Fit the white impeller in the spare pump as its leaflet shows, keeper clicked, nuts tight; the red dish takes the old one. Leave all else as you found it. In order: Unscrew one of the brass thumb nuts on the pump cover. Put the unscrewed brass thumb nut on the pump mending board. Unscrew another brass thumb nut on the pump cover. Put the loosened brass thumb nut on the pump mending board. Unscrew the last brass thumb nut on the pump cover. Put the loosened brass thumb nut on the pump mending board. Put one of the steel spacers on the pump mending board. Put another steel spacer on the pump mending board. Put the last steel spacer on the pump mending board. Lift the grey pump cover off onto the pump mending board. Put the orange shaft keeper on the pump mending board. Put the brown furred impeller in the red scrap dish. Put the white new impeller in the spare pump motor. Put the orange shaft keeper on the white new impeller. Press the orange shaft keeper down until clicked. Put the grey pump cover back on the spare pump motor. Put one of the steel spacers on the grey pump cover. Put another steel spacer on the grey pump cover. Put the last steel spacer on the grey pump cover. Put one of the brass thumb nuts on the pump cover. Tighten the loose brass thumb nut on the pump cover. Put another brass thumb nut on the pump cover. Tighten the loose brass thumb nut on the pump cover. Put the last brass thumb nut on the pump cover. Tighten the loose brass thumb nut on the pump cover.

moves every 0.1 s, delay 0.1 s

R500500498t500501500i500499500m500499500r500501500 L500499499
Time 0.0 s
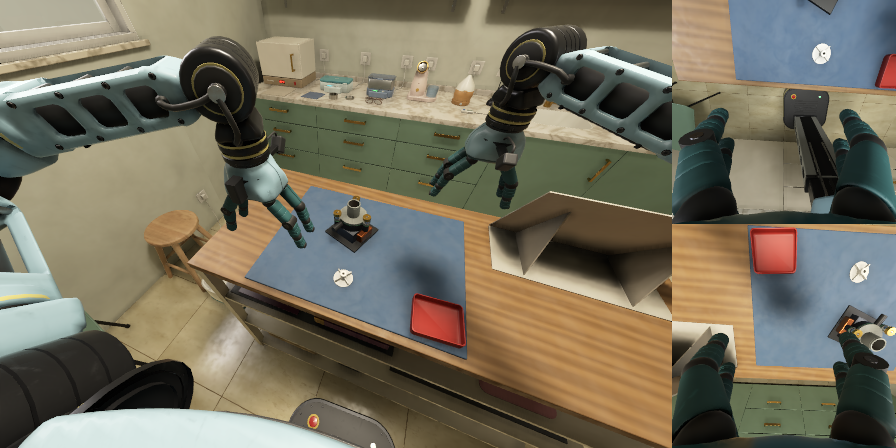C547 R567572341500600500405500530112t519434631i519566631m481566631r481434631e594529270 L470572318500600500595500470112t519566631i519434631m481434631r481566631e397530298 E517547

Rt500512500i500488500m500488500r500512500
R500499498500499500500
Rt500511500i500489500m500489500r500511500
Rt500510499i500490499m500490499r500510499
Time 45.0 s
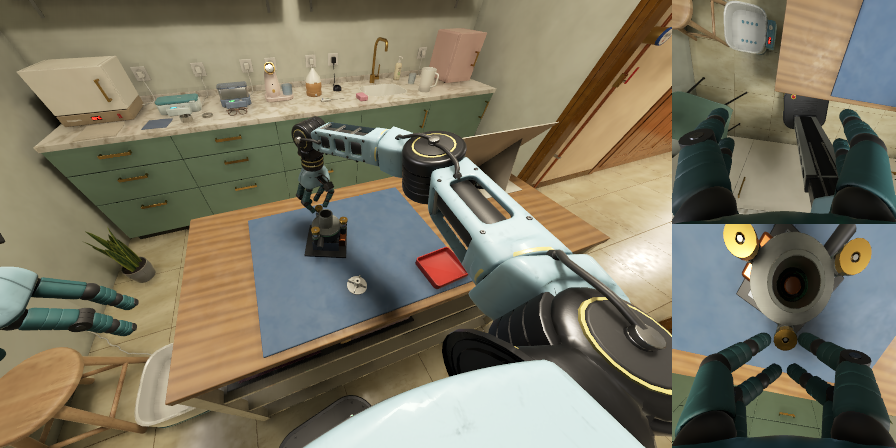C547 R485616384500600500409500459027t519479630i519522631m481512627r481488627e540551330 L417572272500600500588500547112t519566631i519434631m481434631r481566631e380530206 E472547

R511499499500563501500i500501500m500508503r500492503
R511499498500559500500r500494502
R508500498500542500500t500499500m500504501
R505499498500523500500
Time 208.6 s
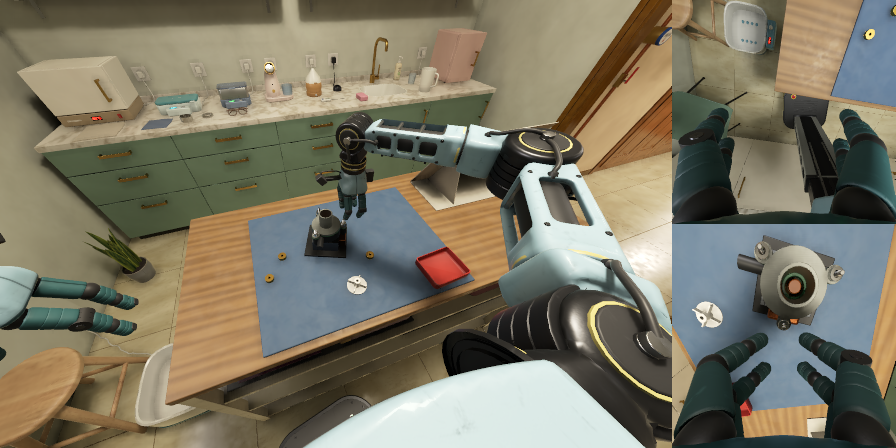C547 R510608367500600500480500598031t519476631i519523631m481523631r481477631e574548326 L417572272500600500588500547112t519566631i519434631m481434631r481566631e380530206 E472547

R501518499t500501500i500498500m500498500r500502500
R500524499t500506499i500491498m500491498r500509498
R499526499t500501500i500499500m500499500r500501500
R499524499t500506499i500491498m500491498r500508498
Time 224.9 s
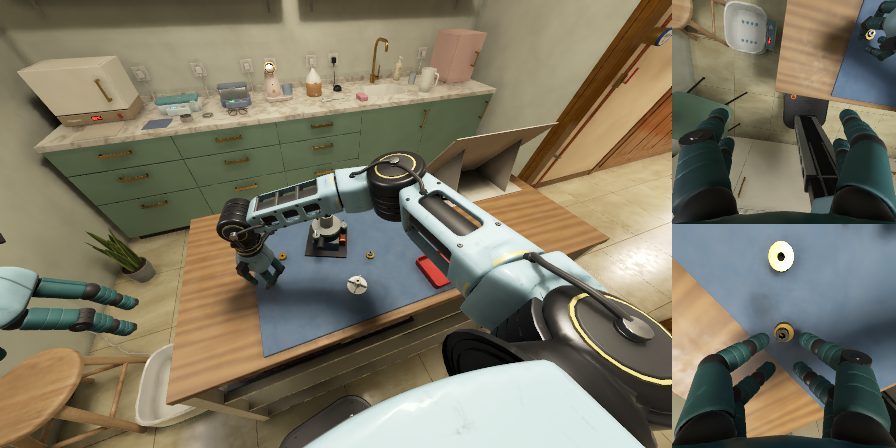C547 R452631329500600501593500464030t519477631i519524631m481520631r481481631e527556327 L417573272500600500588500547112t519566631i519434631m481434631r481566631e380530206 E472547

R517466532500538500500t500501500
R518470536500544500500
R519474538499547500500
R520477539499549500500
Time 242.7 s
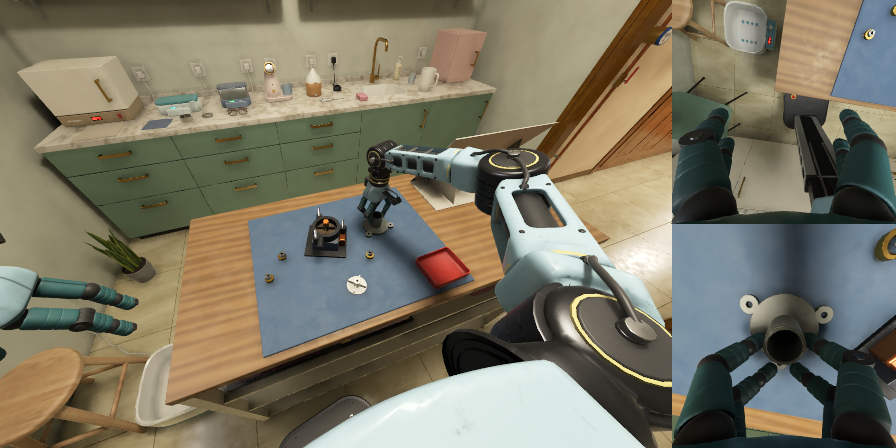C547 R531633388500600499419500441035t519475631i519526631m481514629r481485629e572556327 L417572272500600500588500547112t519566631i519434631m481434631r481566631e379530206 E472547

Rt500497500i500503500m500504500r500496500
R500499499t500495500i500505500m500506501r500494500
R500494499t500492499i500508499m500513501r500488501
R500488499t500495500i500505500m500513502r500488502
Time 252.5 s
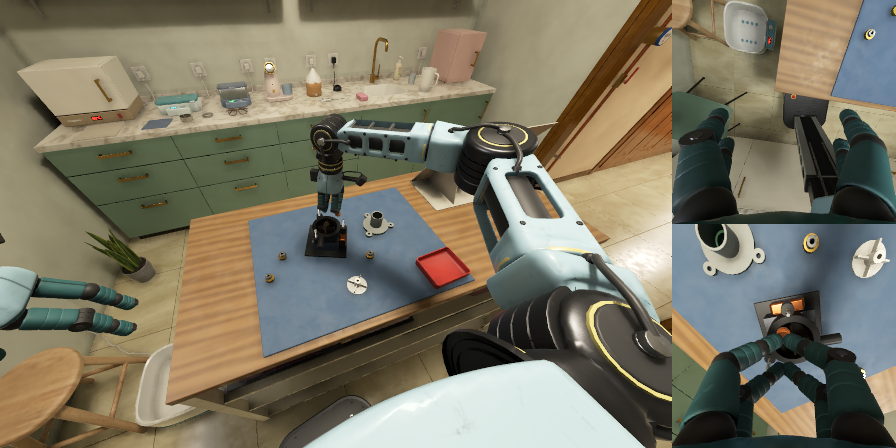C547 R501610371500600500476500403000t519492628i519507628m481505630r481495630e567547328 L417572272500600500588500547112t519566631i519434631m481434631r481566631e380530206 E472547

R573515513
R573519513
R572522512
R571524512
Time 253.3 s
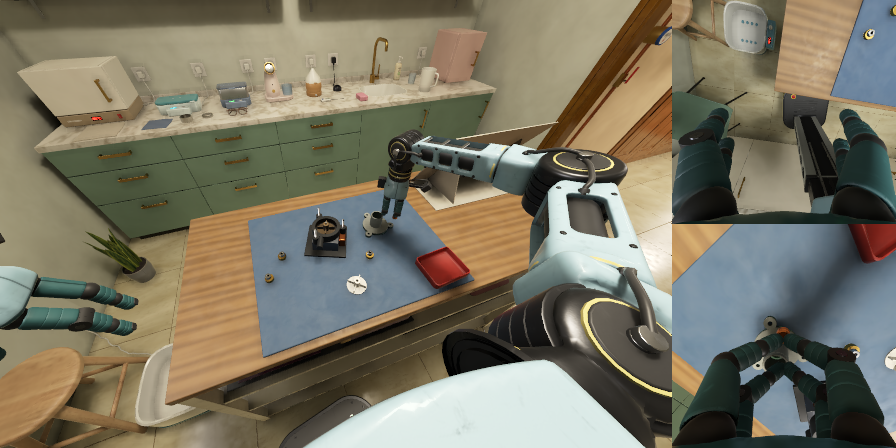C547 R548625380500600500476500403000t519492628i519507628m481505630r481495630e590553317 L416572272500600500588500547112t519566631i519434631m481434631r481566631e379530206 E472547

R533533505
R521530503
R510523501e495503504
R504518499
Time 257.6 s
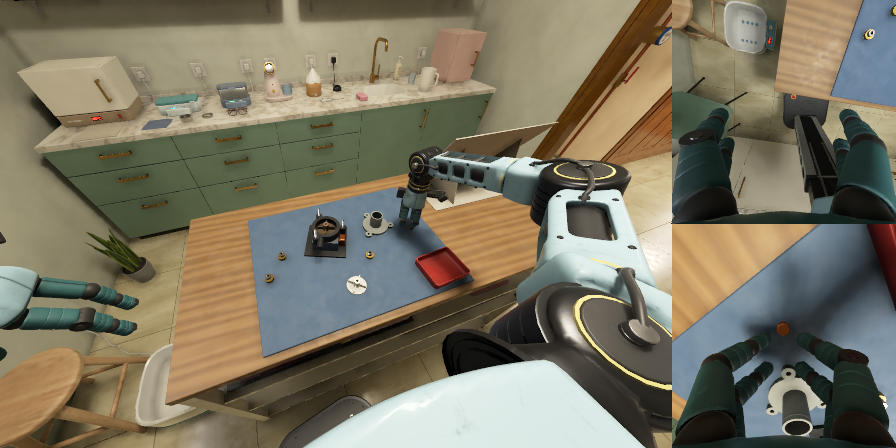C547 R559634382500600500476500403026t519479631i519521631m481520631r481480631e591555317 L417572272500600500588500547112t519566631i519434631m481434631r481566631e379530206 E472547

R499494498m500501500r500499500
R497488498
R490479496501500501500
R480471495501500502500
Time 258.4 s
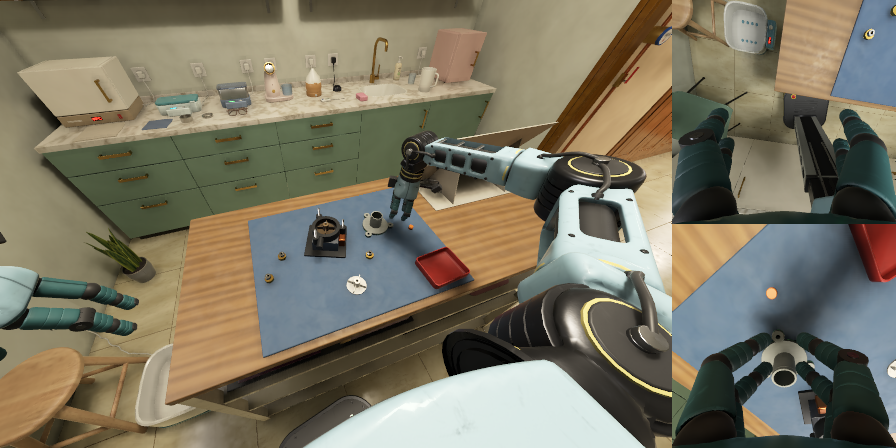C547 R544620380494600502476501403026t519479631i519521631m481521631r481479631e591552316 L416572272500600500588500547112t519566631i519434631m481434631r481566631e379530206 E472547

R431475484502499510500
R429479484502499511500e480491513
R428483483502499511500e477493515
R428485483502500511500e475494515
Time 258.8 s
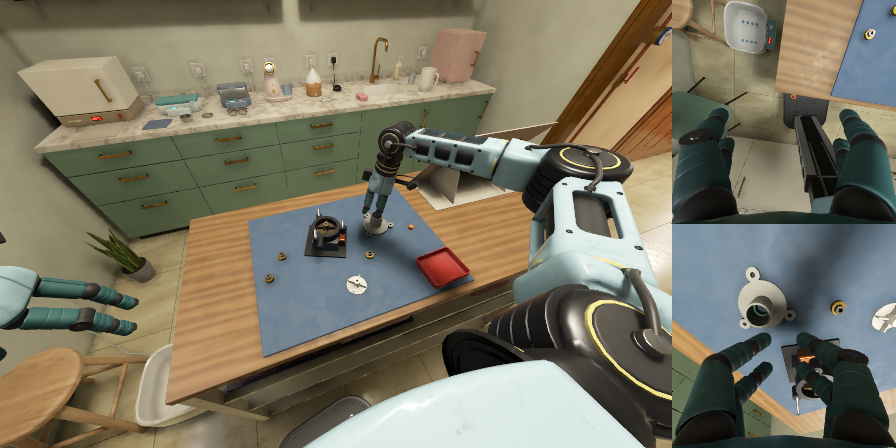C547 R521612375483598505477501403026t519479631i519521631m481521631r481479631e586549320 L417572272500600500588500547112t519566631i519434631m481434631r481566631e379530206 E472547

R430489483502500510500e473497515
R433492484502500510500
R443496486502500508500
R454499488501500506500
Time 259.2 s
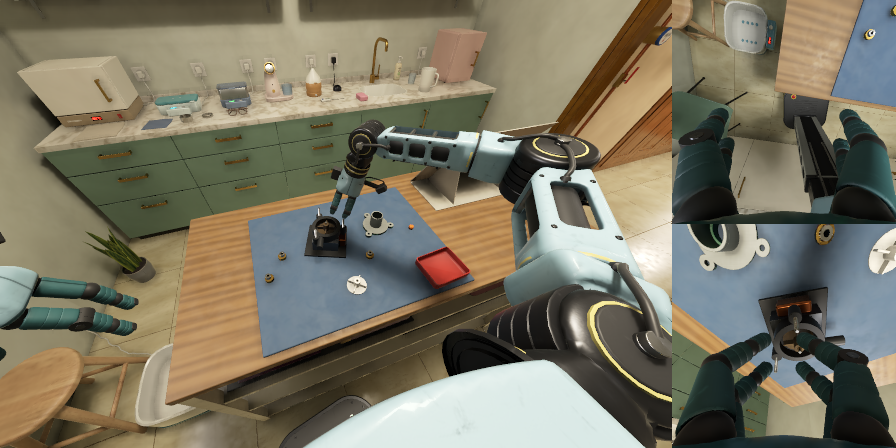C547 R498610370473596507476501403026t519479631i519521631m481521631r481479631e577549325 L417572272500600500588500547112t519566631i519434631m481434631r481566631e380530206 E472547

R468503492
R478505495500500503500
R488505497
R494504498
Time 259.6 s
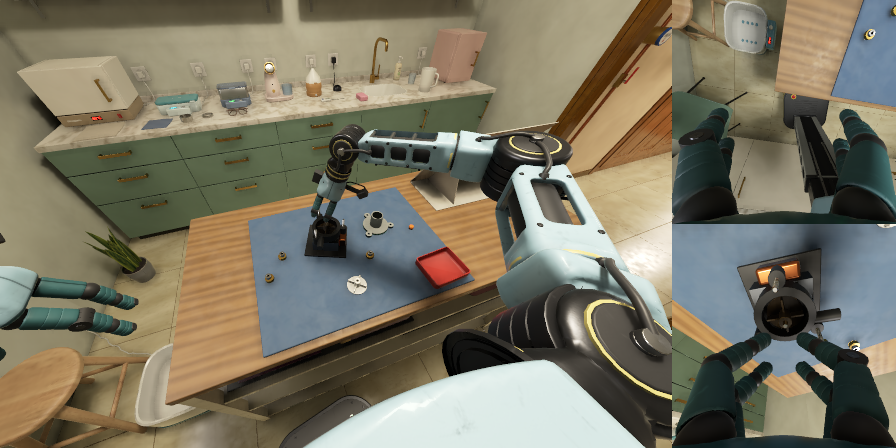C547 R489611368470595507476500403026t519479631i519521631m481521631r481479631e572549327 L417572272500600500588500547112t519566631i519434631m481434631r481566631e380530206 E472547

R498502499
R499502499
hold
R500500499
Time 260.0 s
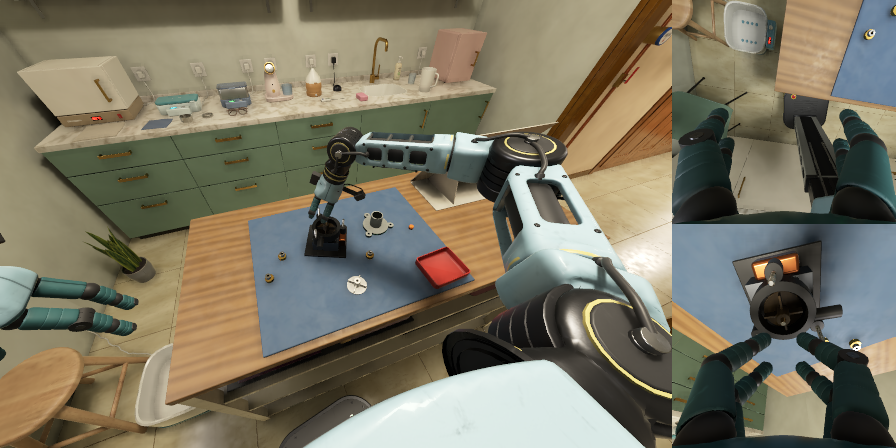C547 R488612368470595507476500403026t519479631i519521631m481521631r481479631e571550327 L417572272500600500588500547112t519566631i519434631m481434631r481566631e380530206 E472547

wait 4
R501499499
hold
hold
R502506500m500499500r500501500
R502512500
R503521500500500499500
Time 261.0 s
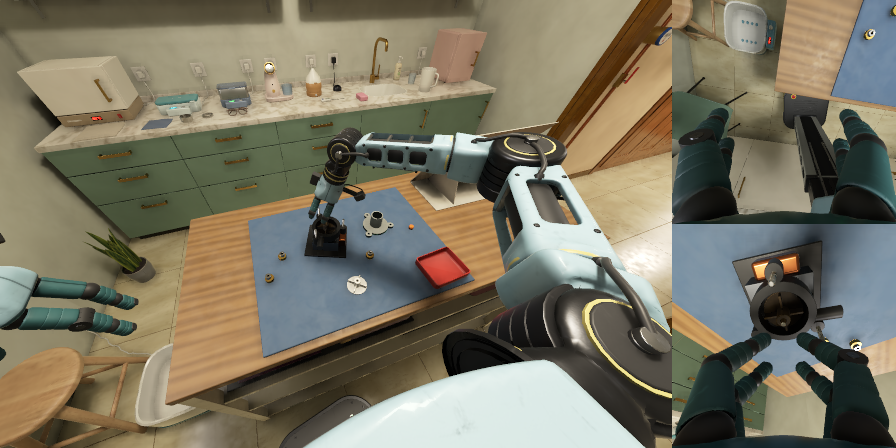C547 R488613368470595507476500403026t519479631i519521631m481521631r481479631e571550327 L417572272500600500588500547112t519566631i519434631m481434631r481566631e380530206 E472547

R503524499
R502521499
R500514499
R499507499
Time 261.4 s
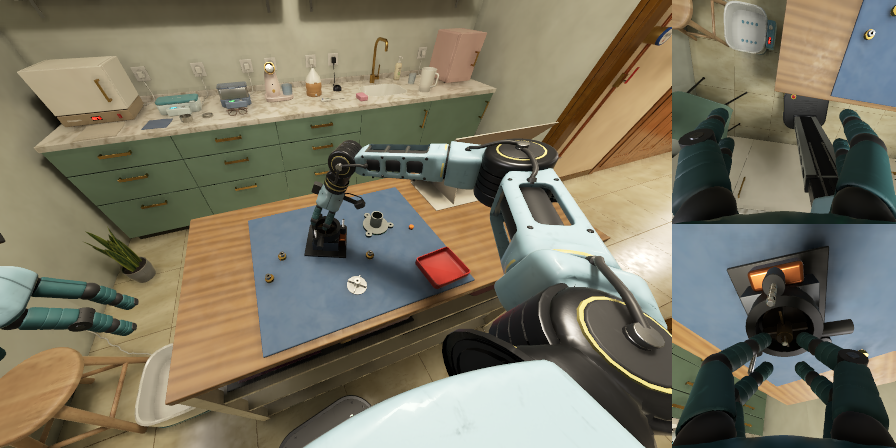C547 R489620368470595507477500403026t519479631i519521631m481520631r481480631e571553327 L417572272500600500588500547112t519566631i519434631m481434631r481566631e380530206 E472547

hold
R500501499r500499500
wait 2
Rt500504500i500495500m500495500r500505500
R500500500500499500500
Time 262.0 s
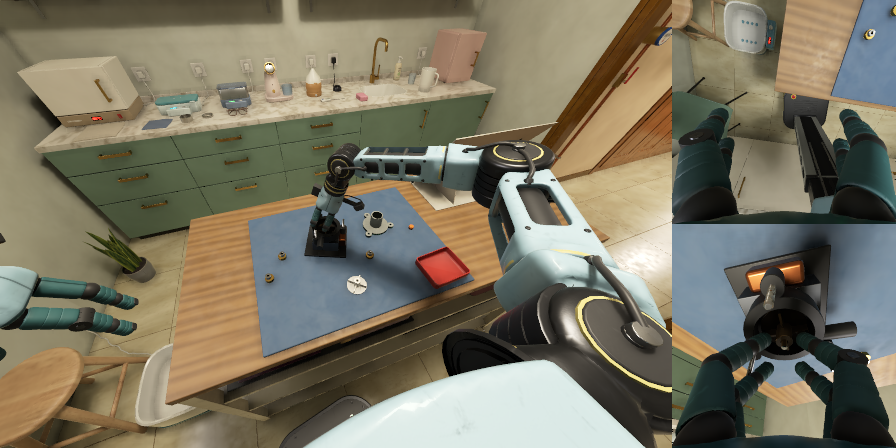C547 R489621369470595507476500403025t519479631i519521631m481520631r481480631e570553328 L417572272500600500588500547112t519566631i519434631m481434631r481566631e380530206 E472547

Rt500504500m500495500
Rt500501500i500498500m500498500r500502500
R501500499t500504499i500493498m500493498r500506498
Rt500507498i500488496m500489496r500511496
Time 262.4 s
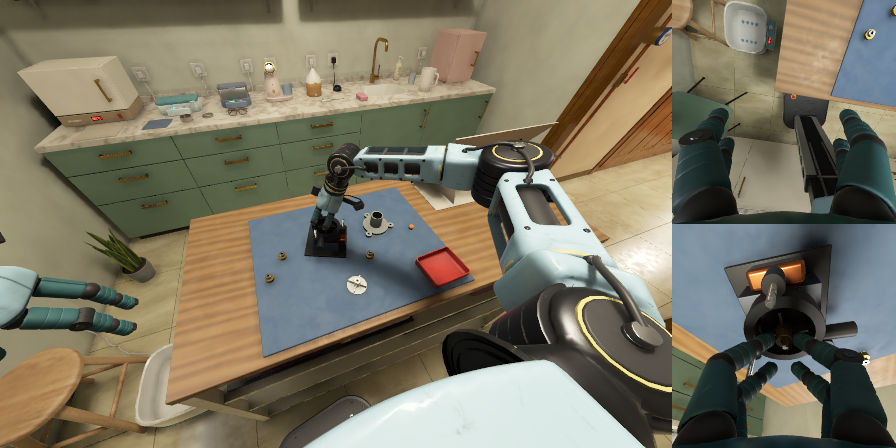C547 R488621369471595507477500403017t519483631i519517631m481515631r481485631e570553328 L417572272500600500588500547112t519566631i519434631m481434631r481566631e380530206 E472547

Rt500508497i500487495m500488495r500512495
Rt500505498i500491497m500494498r500506498
R501495499t500504499i500493498m500499500r500501500
R501491499501501500500t500502499i500495498m500502501r500498501
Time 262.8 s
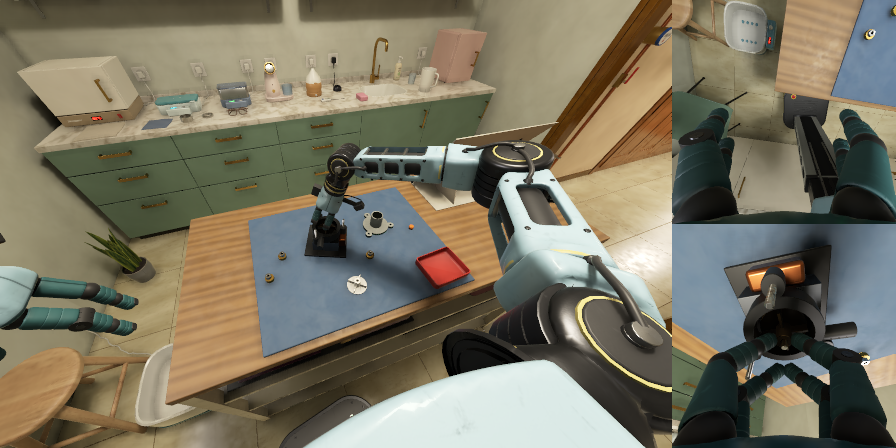C547 R489621369470595507477500403013t519486630i519515630m481507628r481493628e570553328 L417572272500600500588500547112t519566631i519434631m481434631r481566631e380530206 E472547

R500485499t500502500
R500482499
R500480499
R501479499
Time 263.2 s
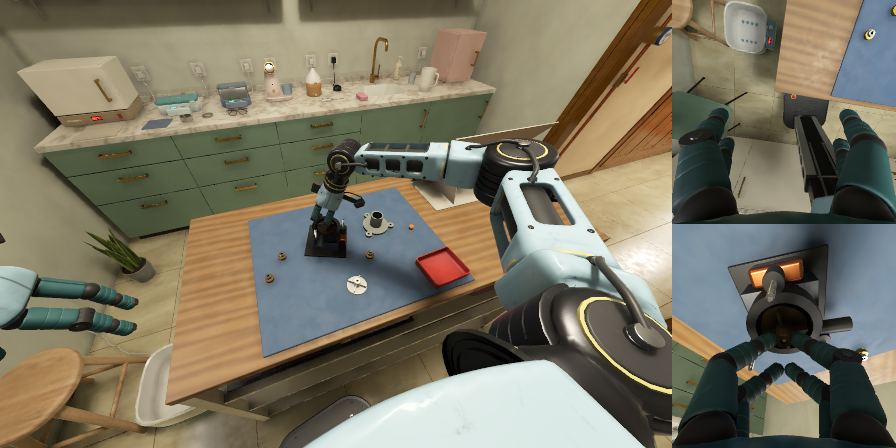C547 R488617368471595508476501403014t519485631i519515630m481508629r481492629e571551327 L417572272500600500588500547112t519566631i519434631m481434631r481566631e380530206 E472547

R501480499
R500480499e499492500
R500482499i500496500m500501501r500499501e498490500
R500485499e499494500
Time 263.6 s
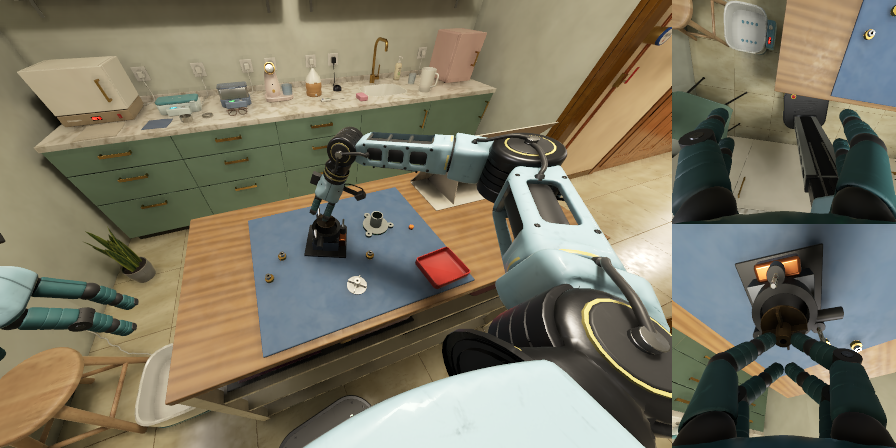C547 R489610368470595508476501403014t519485631i519514630m481508629r481492629e572549327 L417572272500600500588500547112t519566631i519434631m481434631r481566631e380530206 E472547

R501490499e499496500
R501493499i500496498r500499500
hold
hold
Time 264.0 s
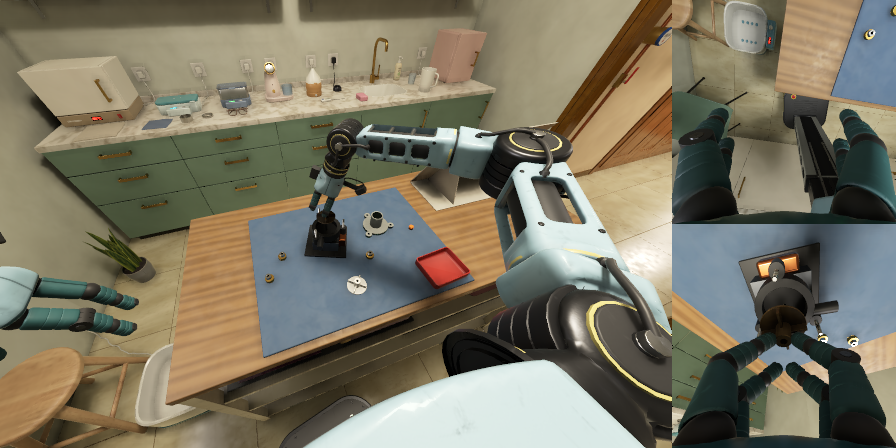C547 R489607368471595508476501403014t519485631i519515631m481509630r481491629e572548327 L417572272500600500588500547112t519566631i519434631m481434631r481566631e380530206 E472547

R500498499
hold
hold
hold
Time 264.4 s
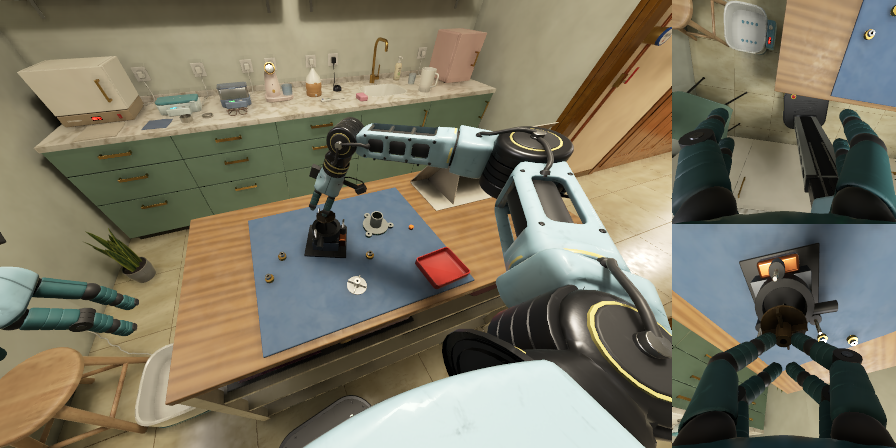C547 R489607368471595508476501403014t519485631i519515631m481510630r481490629e572547327 L417572272500600500588500547112t519566631i519434631m481434631r481566631e380530206 E472547

R505499498500498501500
R510499496500496501500
R519499492500490500500
R527499488500484500500
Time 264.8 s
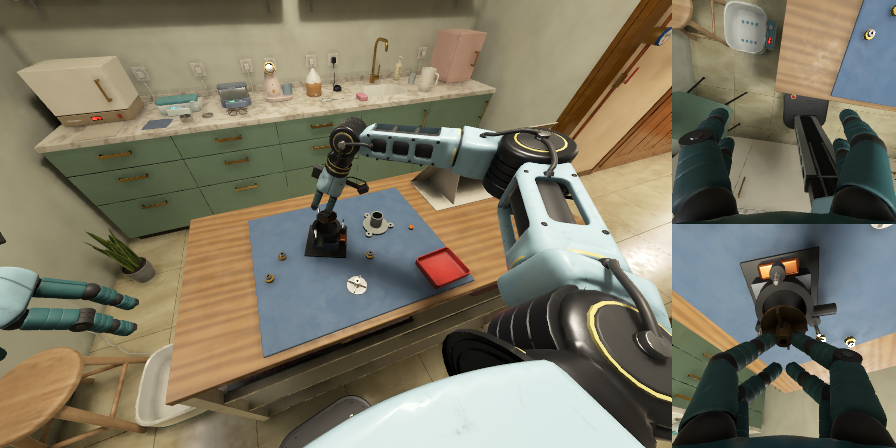C547 R491606368470595506481500402014t519485631i519515631m481509630r481490629e575548326 L417572272500600500588500547112t519566631i519434631m481434631r481566631e380530206 E472547

R537500484500475500500
R544501482500468500500
R550502480500462499500
R553503478499459499500t500504499i500495499m500499500r500501500
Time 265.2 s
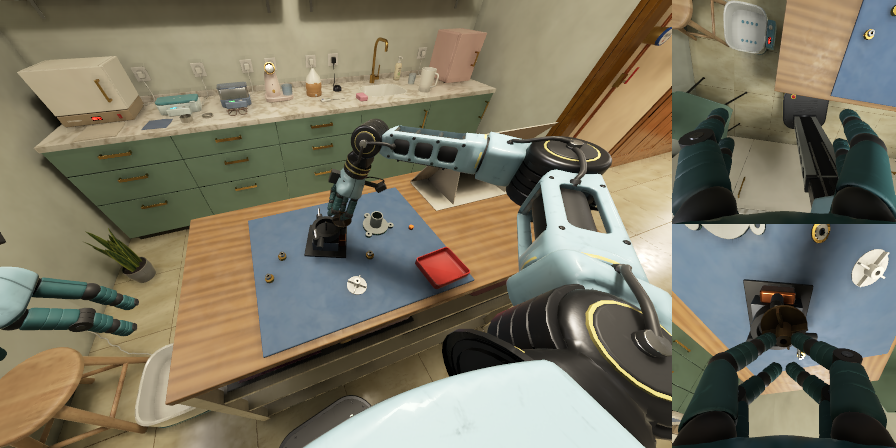C547 R504607362469595497513501401014t519485631i519515631m481509630r481490629e585550321 L417572272500600500588500547112t519566631i519434631m481434631r481566631e379530206 E472547

R554503477499457499500m500498499r500502499
R555503477499457499500t500505498i500493498r500503499
R555504477500456500500i500493498
R556505478499456499500t500503499i500495499m500501500r500500501
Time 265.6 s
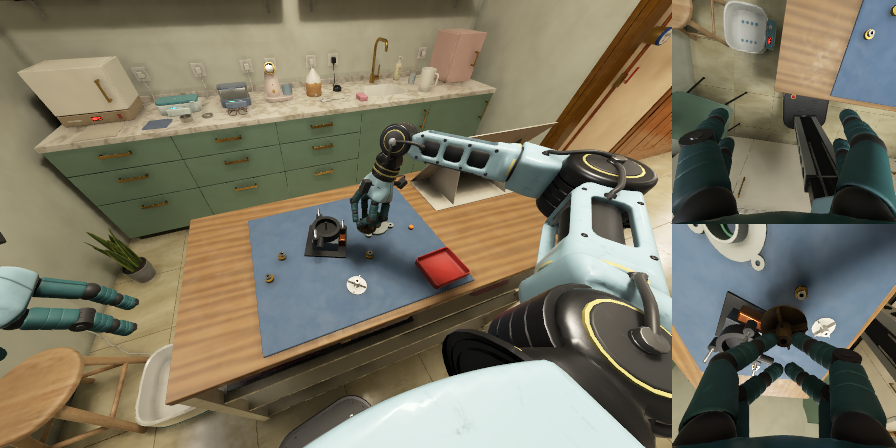C547 R522608354475595483558501419013t519486631i519515631m481508629r481492629e594551314 L417572272500600500588500547112t519566631i519434631m481434631r481566631e379530206 E472547

R556506478499456499500i500496499m500502501r500498501
R557506479499457499500t500502500
R557507479500457499500i500496499m500502501r500498501
R558508479500458499500t500502500i500497499r500498501
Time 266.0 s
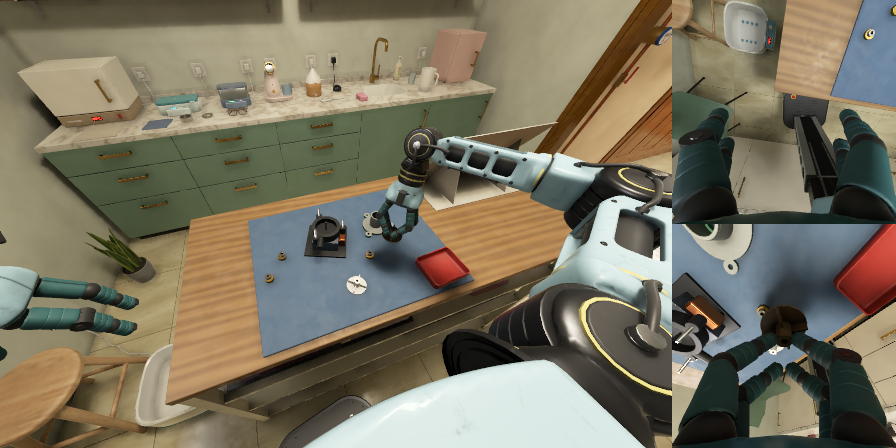C547 R541610347486595473590501457014t519485631i519515631m481510630r481491630e601553306 L416572272500600500588500547112t519566631i519434631m481434631r481566631e379530206 E472547

R558509480500458499500m500502500
R559511480499459499500t500501499
R558513481499461499500m500502500r500498500
R555515483499465499500i500498499e515504473
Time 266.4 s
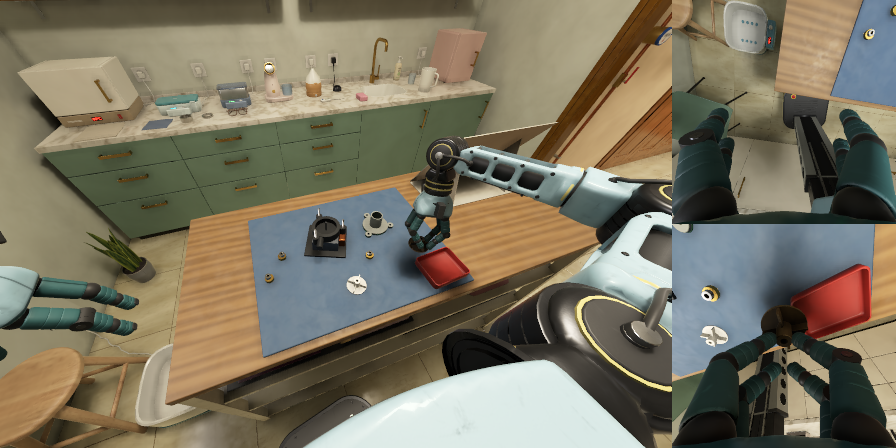C547 R561614341499595470600501502014t519485631i519515631m481511630r481489630e608553297 L416572272500600500588500547112t519566631i519434631m481434631r481566631e379530206 E472547

R548517486500474499500e513505475
R539518489500482499500t500504499i500494498m500496499r500504499e509505479
R527517491500490499500t500507498i500488496m500491497r500509497
R516515493t500509497i500486495m500489496r500511496
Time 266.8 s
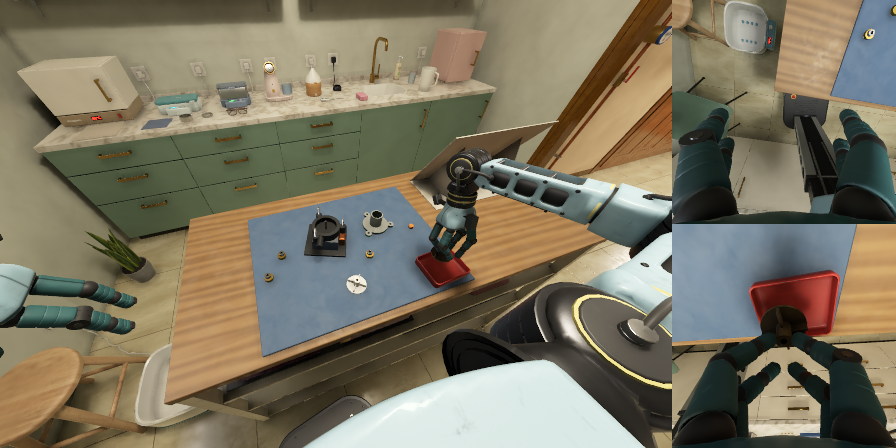C547 R575619337507595470596501527013t519486631i519515631m481509629r481491629e611554290 L416571272500600500588500547112t519566631i519434631m481434631r481566631e379530207 E472547

R507511495t500507497i500488496m500493497r500507497
R503507497t500504498i500494498m500501500r500499500
R501503498t500503499i500496499m500502501r500498501
Rr500498501
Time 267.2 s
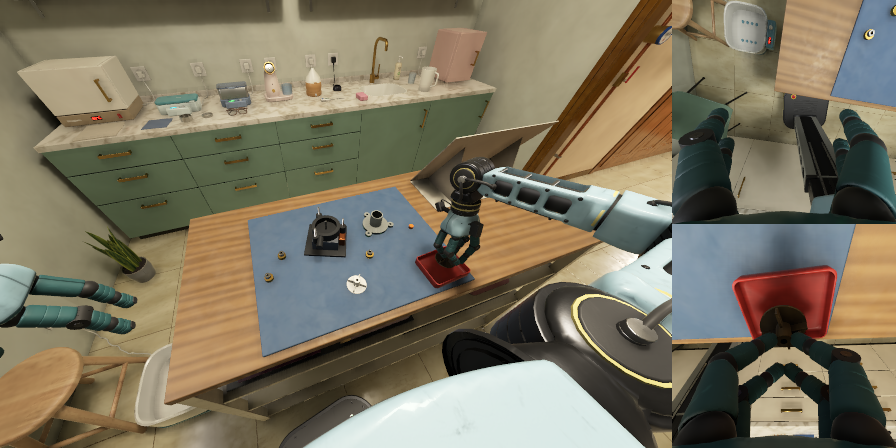C547 R577622336508595470596501528013t519486630i519515631m481508629r481493629e612554289 L416571272500600500588500547112t519566631i519434631m481434631r481566631e379530207 E472547

R500500498t500503500m500502501r500498501
Rt500502500
Ri500496499m500502501r500498501
Ri500497499m500502501r500498501
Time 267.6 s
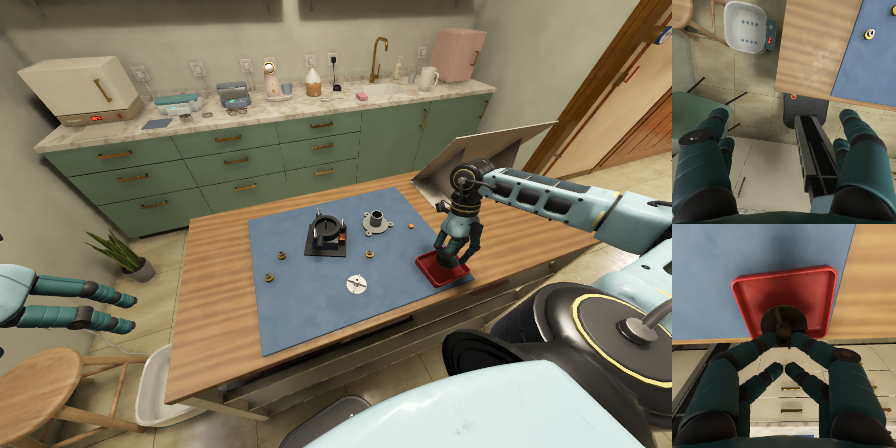C547 R577622336508595470596501528014t519485631i519515631m481509630r481491630e612554289 L416571272500600500588500547112t519566631i519434631m481434631r481566631e379530207 E472547

Rt500502499m500502501r500498501
Ri500498499r500498500
Rm500502500
hold
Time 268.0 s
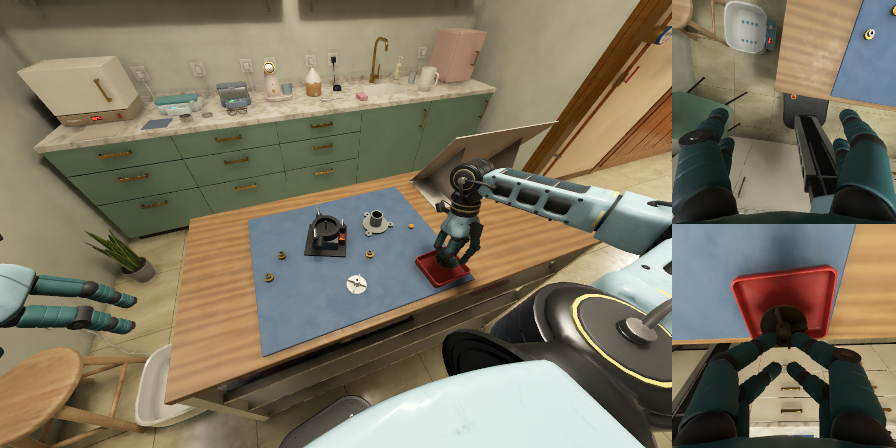C547 R577622336508595470596501528014t519485631i519516631m481511630r481489630e612554289 L416571272500600500588500547112t519566631i519434631m481434631r481566631e379530207 E472547

Rt500501500r500499500
R499499499
Rt500502499i500495498m500498499r500502499
Rt500503499
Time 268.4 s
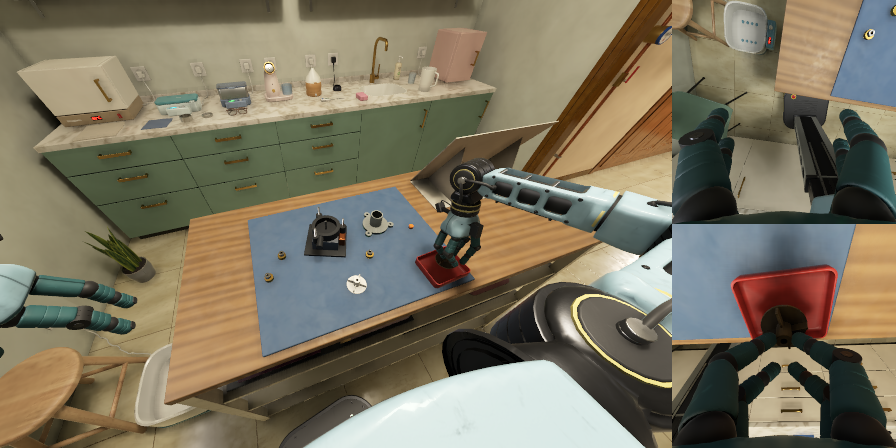C547 R577622336508595470596501528014t519485631i519515631m481511630r481489630e612554289 L416571272500600500588500547112t519566631i519434631m481434631r481566631e379530207 E472547

Ri500495499m500498500r500502500
Rt500503499i500495499m500498500r500502500
hold
R500502499
R501506500
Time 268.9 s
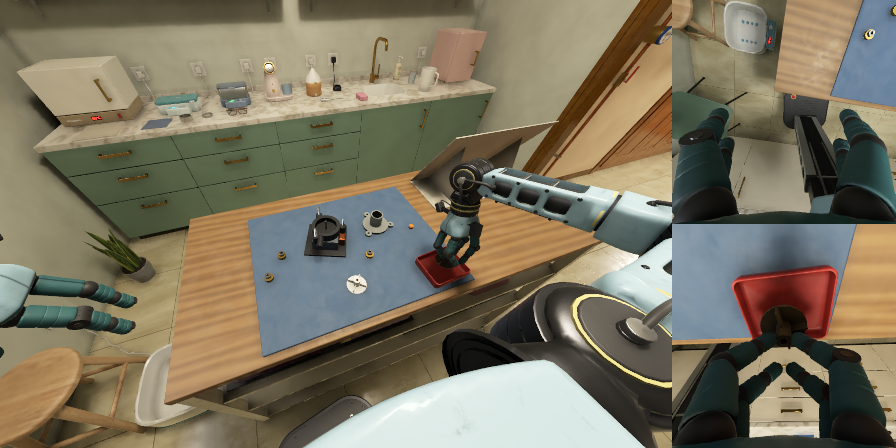C547 R577622336508595470596501528014t519485631i519515631m481509630r481491630e612554289 L416571272500600500588500547112t519566631i519434631m481434631r481566631e379530207 E472547

R502513500m500501500r500499500
R502520501t500502499i500497498r500498500
R501523500i500497499m500502501
R501522500r500498501
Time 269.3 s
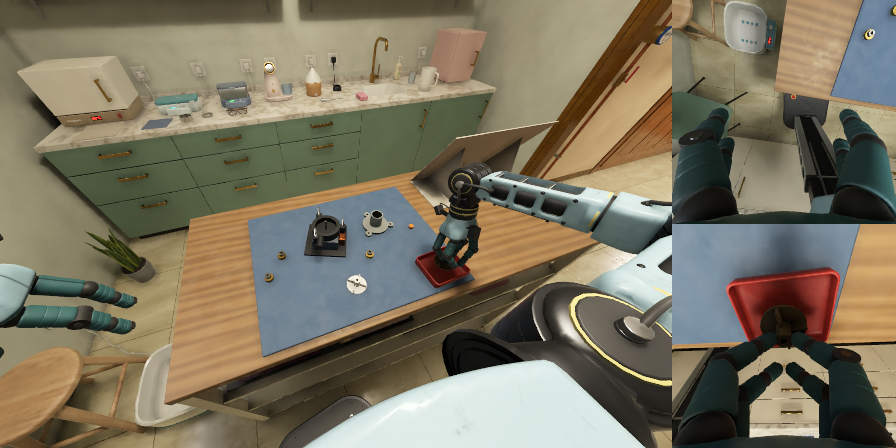C547 R577627336508595470596501528014t519485631i519515631m481510630r481490630e611554290 L416571272500600500588500547112t519566631i519434631m481434631r481566631e379530207 E472547

R500517499i500495499m500499500r500501500
R500511499t500503499i500494498m500498499
Rr500502499
R500502499
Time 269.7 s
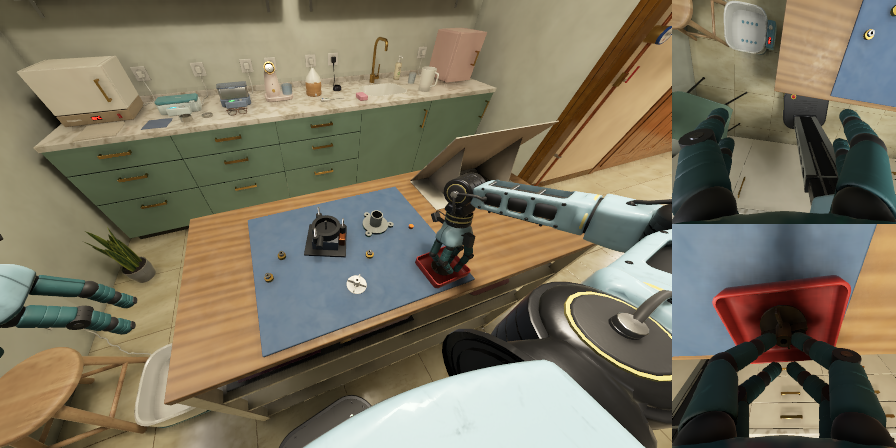C547 R577633337508595470596501528013t519485631i519515631m481510630r481490630e611554292 L416571272500600500588500547112t519566631i519434631m481434631r481566631e379530206 E472547

R500500499
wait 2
Rt500502500i500498499
R500499499500499500500t500501500i500501500
Rt500498500i500502500m500502500r500498500
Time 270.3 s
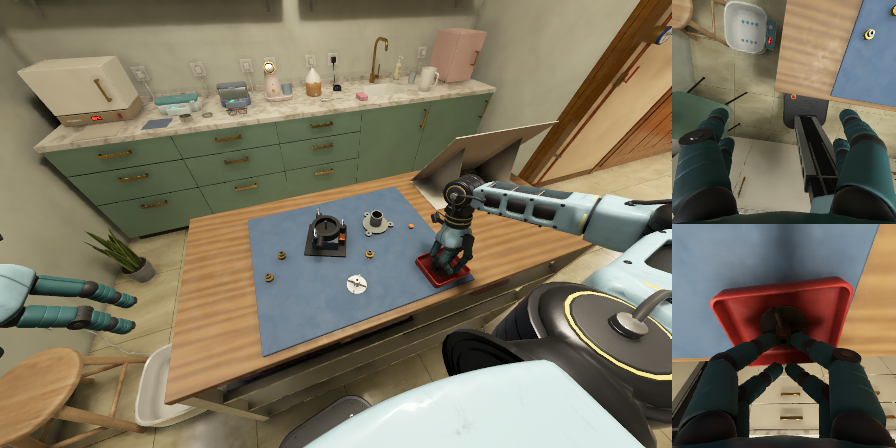C547 R578633337508595470596501528014t519485631i519515631m481509629r481491629e611554292 L416571272500600500588500547112t519566631i519434631m481434631r481566631e379530207 E472547

Rt500495500i500504500m500505500r500495500
R500494499t500493500i500505500m500509501r500491501
R499489498501501500500t500496500m500509501r500491501
R491483497m500507501r500493501
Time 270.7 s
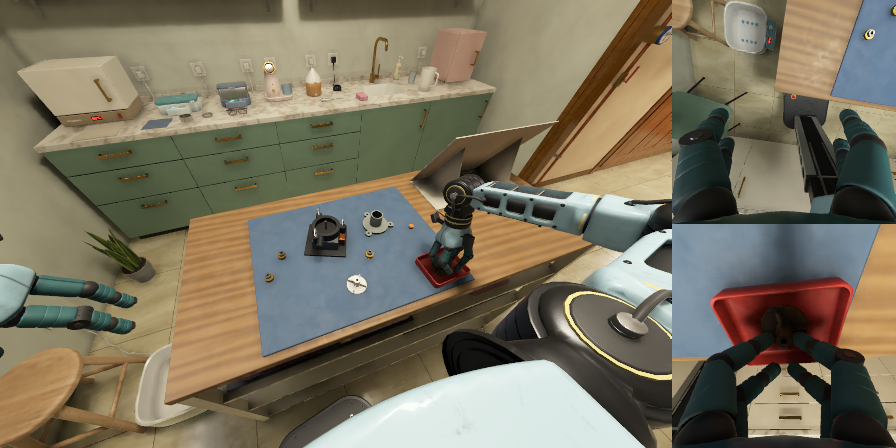C547 R578632337508595470596501529023t519480631i519519631m481514630r481486630e611554291 L416571272500600500588500547112t519566631i519434631m481434631r481566631e379530206 E472547

R481480495500500500500m500505501r500495501
R464479492500498500500
R450481488499497500500
R436485486500496500500
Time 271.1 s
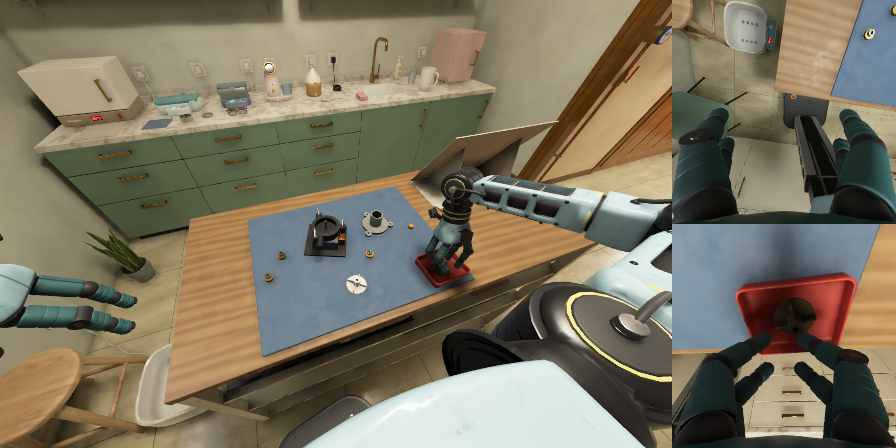C547 R570626335509595471596500530026t519479631i519521631m481520631r481480631e610554293 L416571272500600500588500547112t519566631i519434631m481434631r481566631e379530207 E472547

R428488484500496500500
R423491483500495500500e470497544
R422493482499495500500e463496548
R423496483499496501500e457495548
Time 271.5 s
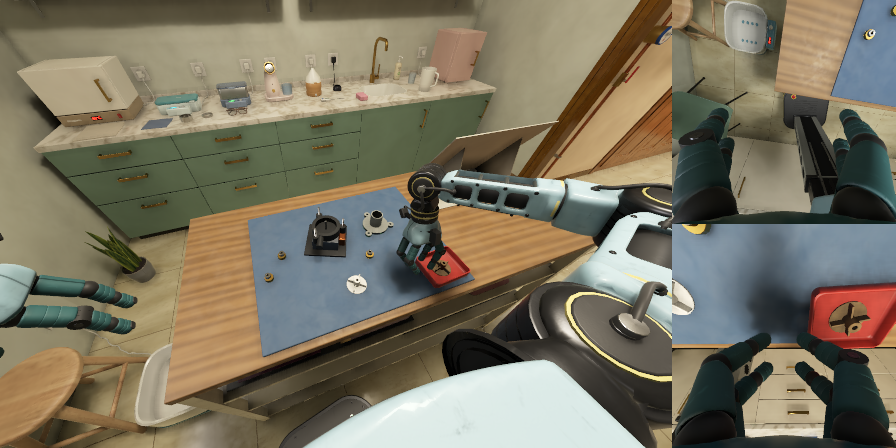C547 R547623331511595472594499535026t519479631i519521631m481520631r481480631e601554307 L416572272500600500588500547112t519566631i519434631m481434631r481566631e379530207 E472547

R427499484500496501500e453498544
R437502487500497501500e454499537
R448504489e459499529
R464506492500499501500
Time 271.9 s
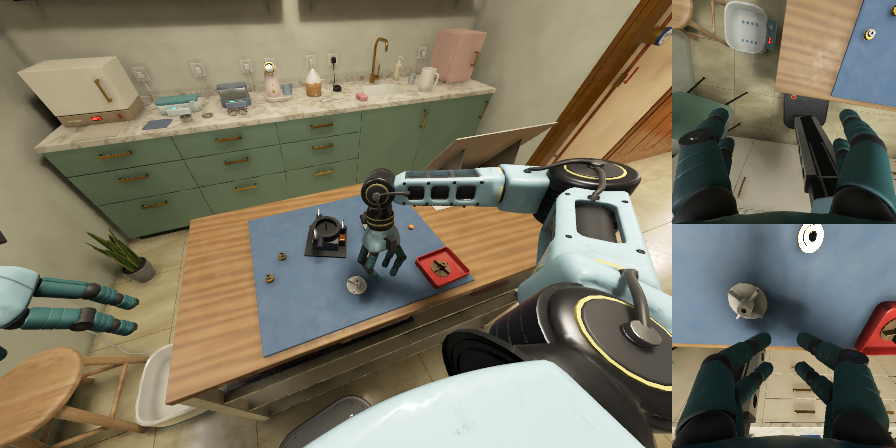C547 R524623326513595472592499539026t519479631i519521631m481520631r481480631e586554320 L417572272500600500588500547112t519566631i519434631m481434631r481566631e380530206 E472547

R477507493
R489506495
R496505497
R500503498
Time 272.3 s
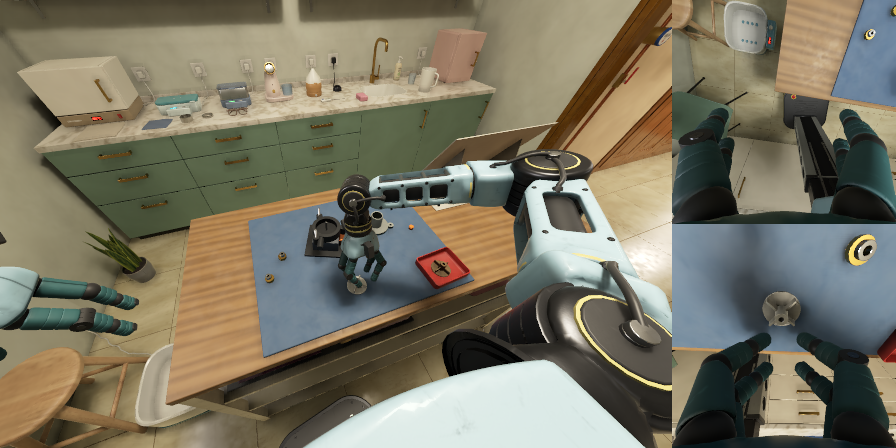C547 R516625324513595472592500540026t519479631i519521631m481520631r481480631e581554323 L417572272500600500588500547112t519566631i519434631m481434631r481566631e380530206 E472547

R501502498
hold
hold
hold
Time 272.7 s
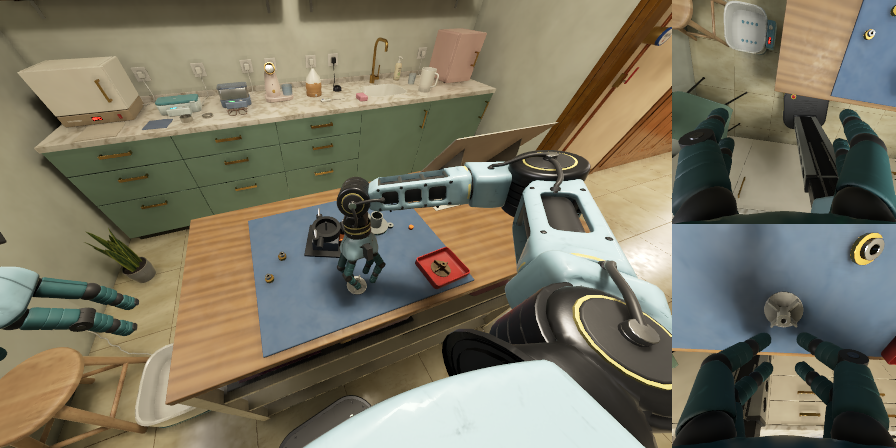C547 R516626324512595472592500540026t519479631i519521631m481520631r481480631e581555323 L417572272500600500588500547112t519566631i519434631m481434631r481566631e379530206 E472547

R500503499
R500508499
R500516499
R500521499
R500521500
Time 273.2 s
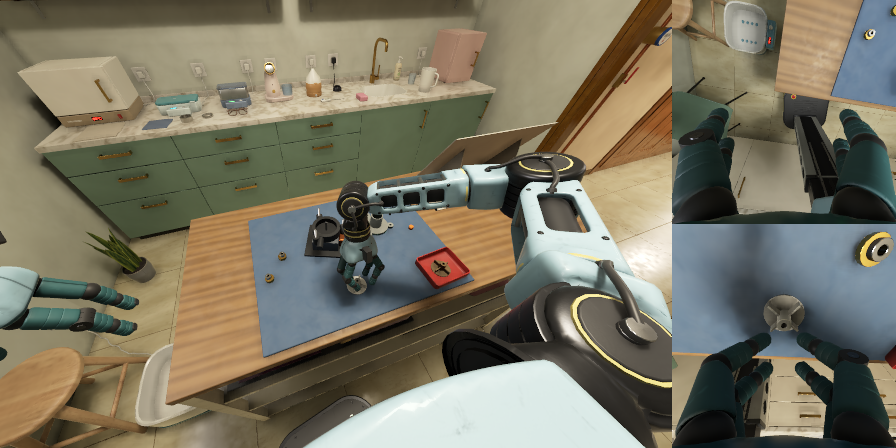C547 R515630324512595472592500539026t519479631i519521631m481520631r481480631e580556323 L417572272500600500588500547112t519566631i519434631m481434631r481566631e379530206 E472547

R500519500
R501513500
R501508498
R501504498
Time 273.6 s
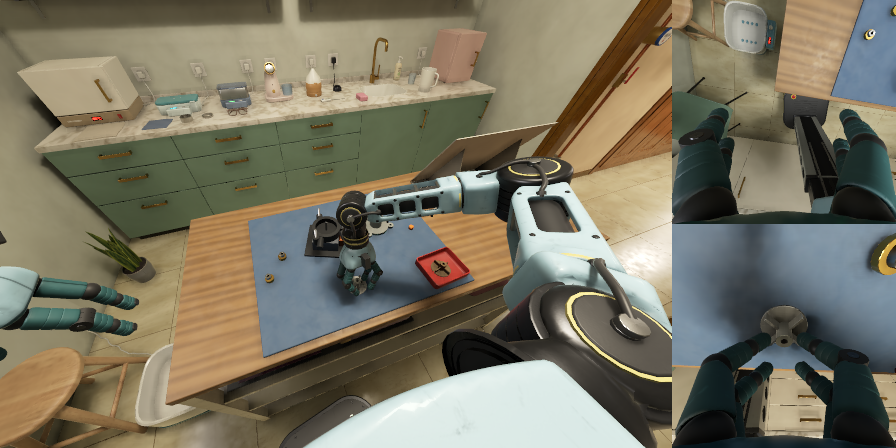C547 R516636324512595471592500539026t519479631i519521631m481520631r481480631e579558324 L417572272500600500588500547112t519566631i519434631m481434631r481566631e380530206 E472547

R501501498
hold
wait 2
R500500499500499500500t500505500i500495500m500495500r500504500
hold
